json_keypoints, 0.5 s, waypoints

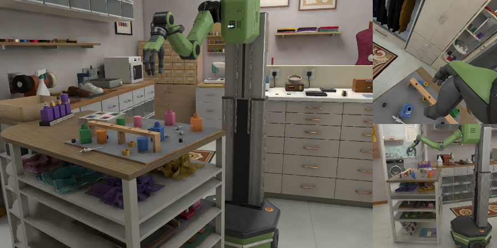R 711 -147 1173, 0 -2 -100, 100 5 0, 62, tips 15 9 124, 24 85 125, 6 86 125, -10 40 66. Base. Camera 1794 475 1260, -88 -41 -24, -41 91 -2
{"arm": {"points": [711.7, -145.2, 1292.6, 670.6, -149.1, 1172.7, 752.4, -145.4, 1172.5], "thumb": [15.1, 8.5, 124.4], "index": [23.6, 85.2, 125.4], "middle": [6.0, 85.8, 125.1], "ring": [-10.1, 40.2, 66.2]}, "base": [0.0, 0.0, 0.000]}

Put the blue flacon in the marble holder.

{"arm": {"points": [711.4, -145.4, 1168.8, 670.2, -149.3, 1048.9, 752.1, -145.6, 1048.7], "thumb": [15.3, 8.5, 124.3], "index": [23.6, 85.1, 125.4], "middle": [6.0, 86.0, 125.1], "ring": [-10.1, 40.2, 66.3]}}
